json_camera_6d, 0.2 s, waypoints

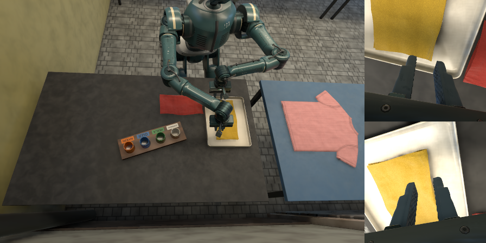R 197 38 996, 8 42 91, -100 1 8, 23. L 207 -142 1078, 8 41 91, -100 1 8, 25. Base. Camera 1796, 8 -41 -91
{"right": {"position": [0.197, 0.038, 0.996], "rotation": [-0.023, 0.909, -0.415, -0.996, 0.014, 0.085], "gripper": 0.023}, "left": {"position": [0.207, -0.142, 1.078], "rotation": [-0.023, 0.910, -0.414, -0.997, 0.012, 0.082], "gripper": 0.025}, "base": [0.000, 0.000, 0.000]}

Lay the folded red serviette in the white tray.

{"right": {"position": [0.167, 0.018, 0.991], "rotation": [-0.174, 0.892, -0.417, -0.983, -0.131, 0.131], "gripper": 0.032}, "left": {"position": [0.204, -0.156, 1.073], "rotation": [-0.177, 0.891, -0.419, -0.982, -0.132, 0.134], "gripper": 0.032}, "base": [0.000, 0.000, 0.000]}
